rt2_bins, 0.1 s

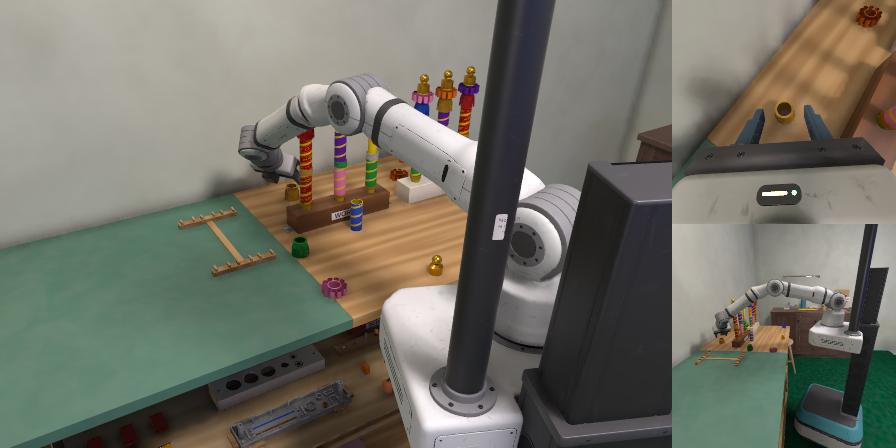R 792 325 854, 61 -36 -71, -50 -86 0, 57. Base. Camera -639 410 1547, 85 -13 -50, -14 -99 1

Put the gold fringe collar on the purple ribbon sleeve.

0 131 127 120 128 128 128 124 128 128 128
